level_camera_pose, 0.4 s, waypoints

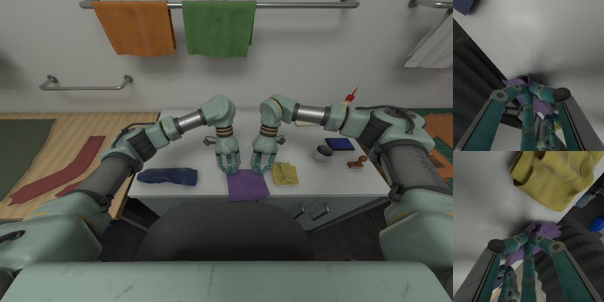R 126 515 307, -12 89 -44, 1 -44 -90, 0, tips 0 -10 148, 4 5 147, -6 4 148. L 15 514 304, 13 88 -45, -1 45 89, 0, tips 0 11 147, 5 -5 147, -5 -3 147. Base. Head 0 52. Camera 973, 0 79 62, 100 0 0
R532629327488589456501456410000t500500500i500500500m500500500 L504629326513588455499545589000t500500500i500500500m500500500 B500500500 E500500

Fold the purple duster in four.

R532630337488589456501456410016t500520489i481486484m523486483 L504630337514588454499547588013t500482490i480514484m521512483
